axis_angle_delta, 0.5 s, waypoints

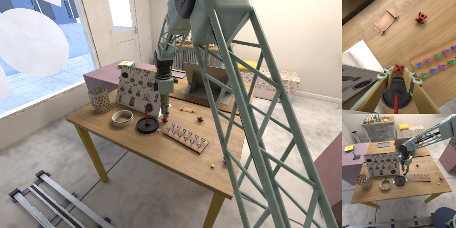R 855 266 82, -1 0 -100, -95 -32 1, 36. Base. Camera 67 211 651, 80 1 -59, 2 -100 0

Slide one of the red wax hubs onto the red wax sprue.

position: -0.1 0.1 -3.2; rotation: 0.03 -0.45 -0.89 0.5
base: 0.0 0.0 0.0
